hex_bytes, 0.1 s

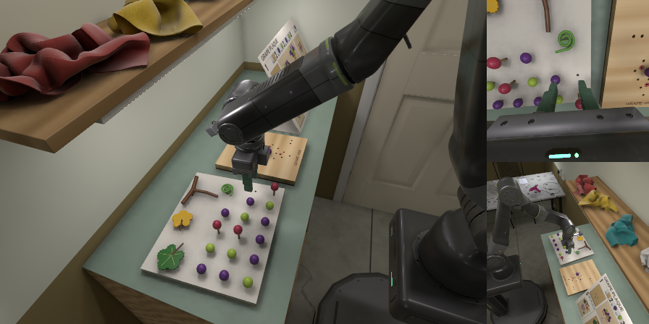R -12 495 451, 0 100 1, 30 -1 95, 36. Base. Camera 583, -4 69 72, 100 6 0

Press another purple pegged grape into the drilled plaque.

8067B4848800800800ACB800800800
